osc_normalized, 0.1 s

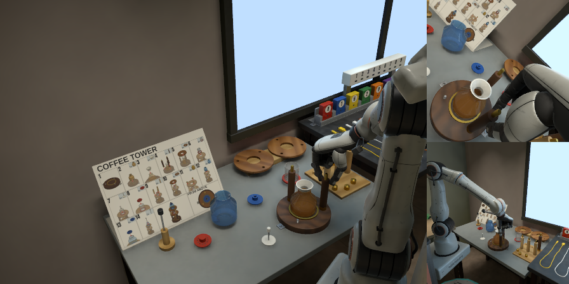R 336 -310 154, 0 1 -100, 100 0 0, 8, tips 20 44 177, 22 83 178, 10 63 98, -14 59 89, -31 57 80. Base. Camera -84 663 935, 59 -62 -52, -75 -66 -7

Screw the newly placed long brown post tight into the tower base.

[0.000, 0.000, 0.000, 0.000, 0.000, 0.000, 0.78, -0.010, -0.005, 0.000, 0.010, 0.004, 0.000, 0.000, 0.000, 0.000, 0.000, 0.000, 0.000, 0.000, 0.000, 0.000, 0.000, 0.000, 0.000]
